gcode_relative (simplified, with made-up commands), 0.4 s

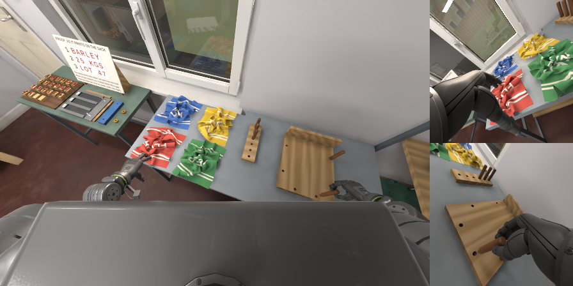R 213 -496 147, 1 0 -100, 100 10 1, 11, tips 13 26 104, 20 51 105, 5 50 105, -8 36 47, -18 35 43. L 306 297 168, 21 -3 -98, -97 13 -21, 81, tips 13 11 103, 20 -89 104, 5 -90 105, -8 -33 56, -18 -33 50. Base. Head 0 62. Camera 114 -1 762, 47 0 -88, 0 -100 0

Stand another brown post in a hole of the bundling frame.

T1 G91 G1 X0.8 Y0.8 Z-4.7 A0.0 B0.0 C0.0 S0.0
